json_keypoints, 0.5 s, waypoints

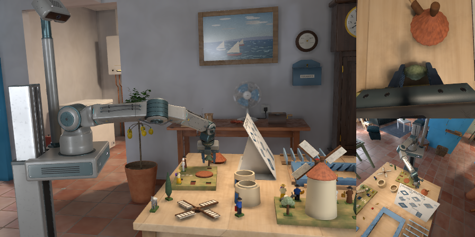R 692 247 841, 8 43 -90, 98 -19 -1, 45. Base. Camera 479 -1531 1347, 3 99 -15, 100 -4 -4
{"arm": {"points": [682.5, 195.5, 949.4, 659.6, 253.0, 841.5, 723.7, 240.7, 841.1]}, "base": [0.0, 0.0, 0.000]}

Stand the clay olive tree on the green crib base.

{"arm": {"points": [682.5, 194.6, 964.2, 664.1, 251.2, 856.3, 718.8, 240.7, 855.9]}}
